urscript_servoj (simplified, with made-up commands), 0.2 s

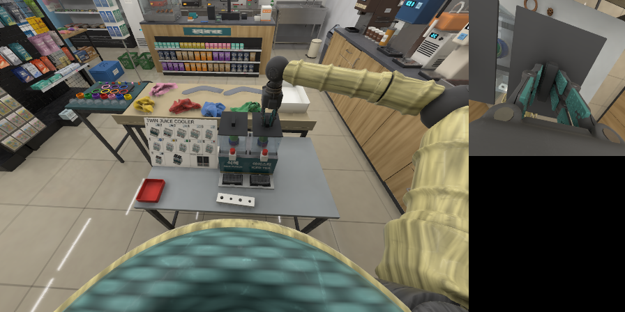R joints 100 42 82 103 -83 -88 62, 744 -141 341, 0 0 -100, -3 -100 0, 28. Torso joints 688. Base. Head 1 50. Camera 127 1 812, 64 2 -77, 3 -100 0
servoj([1.7530, 0.7288, 1.4391, 1.7966, -1.4425, -1.5303, 1.0840])
rq_move(192)
set_torso([0.688])
set_base([0.000, 0.000, 0.0000])
set_head([0.0253, 0.8795])

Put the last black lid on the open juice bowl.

servoj([1.7415, 0.7293, 1.4594, 1.7955, -1.4476, -1.5442, 1.0858])
set_torso([0.690])
set_base([0.000, 0.000, -0.0002])
